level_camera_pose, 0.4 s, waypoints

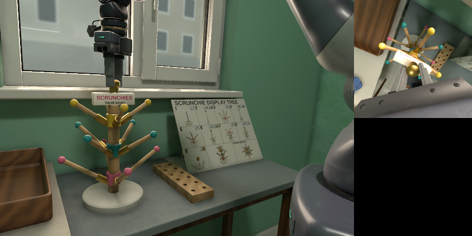R -167 22 635, 1 100 0, 26 0 96, 31. Camera 357, 1 17 99, 100 -5 0
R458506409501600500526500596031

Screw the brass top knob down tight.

R458506409501600500526500596046
